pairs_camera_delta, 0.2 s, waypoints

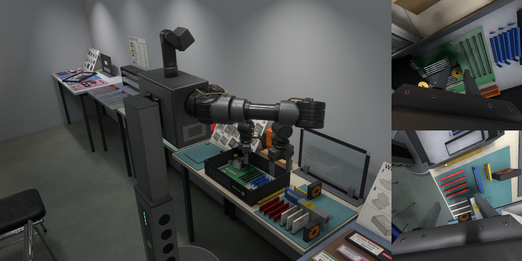R 388 182 1506, 7 91 42, 90 -24 37, 80. L 291 172 1894, 7 90 42, -6 43 -90, 33. Base. Camera 1054, -7 -91 -42

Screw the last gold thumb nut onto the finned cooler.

R: position x=+0 y=+0 z=+1 | L: position x=-1 y=+0 z=+0 rotation rx=-1.1 ry=-15.0 rz=-6.9 grip=-18 | base forward=+0 left=+0 turn_left=+0.0
